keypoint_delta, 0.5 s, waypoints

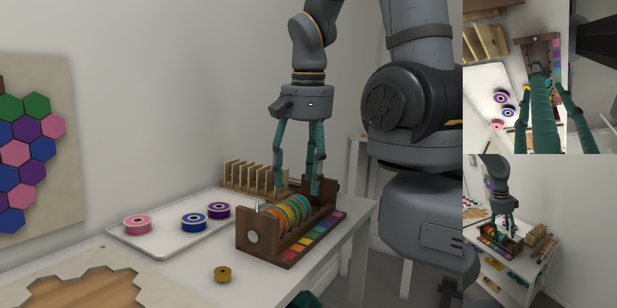R 145 213 650, -1 100 5, 100 1 -8, 76. Base. Camera 308, 0 23 97, 100 0 0

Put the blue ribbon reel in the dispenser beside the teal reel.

R406472474504498513489488576
